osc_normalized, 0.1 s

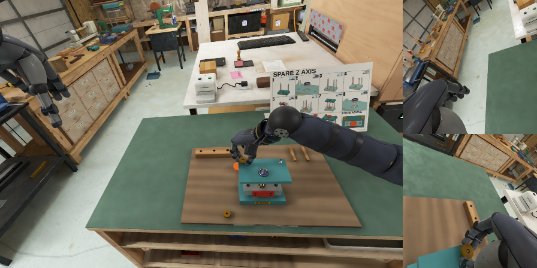R 525 -152 168, -1 0 -100, 96 28 -1, 17, tips 15 31 124, 24 63 125, 6 63 125, -10 41 57, -22 41 51. L 583 221 497, 0 0 -100, -100 0 0, 96, tips 15 12 123, 21 -106 124, 4 -106 125, -13 -107 122, -28 -104 102. Base. Camera 188 97 646, 72 -26 -64, -44 -89 -13

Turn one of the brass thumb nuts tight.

[-0.001, 0.002, -0.001, 0.001, 0.001, -0.327, 0.95, 0.000, 0.000, 0.000, 0.000, 0.000, 0.000, 0.000, 0.000, 0.000, -0.003, 0.008, -0.005, -0.002, 0.006, -0.007, 0.000, 0.000, 0.000, 0.000, 0.000, 0.000, -1.00, 0.000, 0.000, 0.000, 0.000, 0.000, 0.000, 0.000, 0.000, 0.000, 0.000, 0.000, 0.000, 0.000, 0.000, 0.000, 0.000, 0.000, 0.000]
